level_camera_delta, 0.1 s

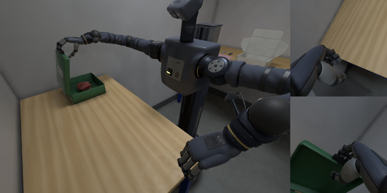R -497 241 853, -56 74 -37, -62 -67 -41, 44, tips 15 18 124, 21 76 125, 4 77 125, -13 76 122, -27 79 109. L 136 379 216, 0 100 0, 100 0 0, 36, tips 15 -21 124, 21 -72 125, 4 -72 125, -12 -73 122, -27 -75 109. Base. Camera 540, -1 56 83, 100 2 0

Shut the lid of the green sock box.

R528509529496500504501t500500500i500500500m500500500r500500500l500500501 L500500500500500500501t499501500i500500500m500500500r500500500l500500500 B500500500
